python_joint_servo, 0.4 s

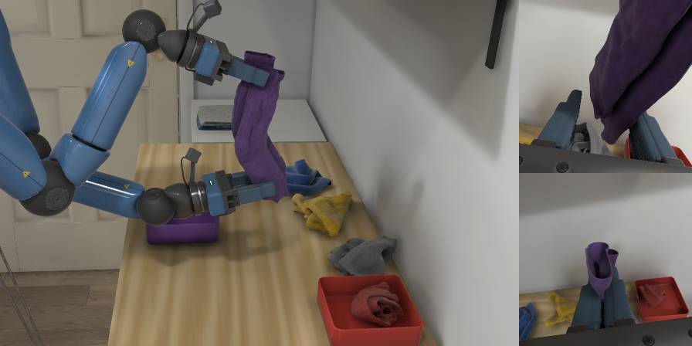R joints -32 30 118 -27 -83 -165, 638 13 1238, 93 5 -37, 5 -100 0, 7. L joints -31 10 78 -108 -38 -75, 658 27 1013, 98 11 17, 11 -99 0, 53. Torso joints 707. Base. Camera 501 -1135 1590, 11 90 -43, 99 -11 3
right.servo_j([-0.556, 0.517, 2.057, -0.470, -1.448, -2.875])
right.gripper.move(0.007)
left.servo_j([-0.533, 0.179, 1.364, -1.888, -0.670, -1.305])
left.gripper.move(0.053)
torso.move(0.707)
base.move(0.000, 0.000, 0.000)

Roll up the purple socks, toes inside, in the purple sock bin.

right.servo_j([-0.557, 0.517, 2.056, -0.470, -1.448, -2.877])
right.gripper.move(0.000)
left.servo_j([-0.533, 0.179, 1.365, -1.886, -0.670, -1.307])
left.gripper.move(0.041)
